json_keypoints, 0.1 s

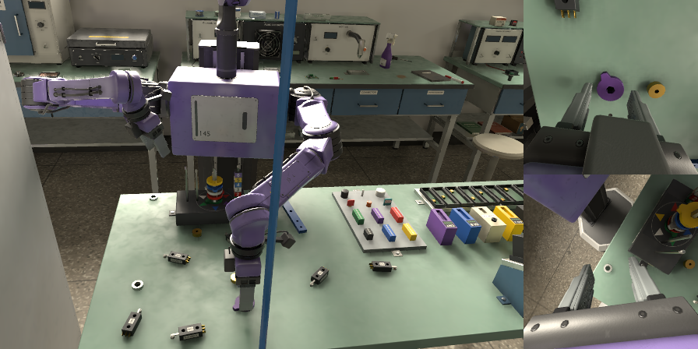R 247 -181 178, -28 25 -93, 66 75 0, 52. L 642 79 35, 0 0 -100, -99 -11 0, 55. Base. Camera 1261 72 698, -86 4 -51, 1 100 5
{"right": {"points": [280.8, -211.1, 289.0, 223.5, -208.5, 177.6, 270.8, -154.5, 177.7]}, "left": {"points": [642.1, 79.4, 154.6, 605.2, 74.7, 34.5, 679.5, 82.9, 34.7]}, "base": [0.0, 0.0, 0.000]}

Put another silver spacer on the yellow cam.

{"right": {"points": [294.8, -217.2, 234.8, 231.2, -237.5, 128.9, 249.7, -168.2, 128.8]}, "left": {"points": [642.3, 79.4, 154.6, 605.4, 74.8, 34.6, 679.7, 82.9, 34.7]}, "base": [0.1, 0.0, 0.000]}
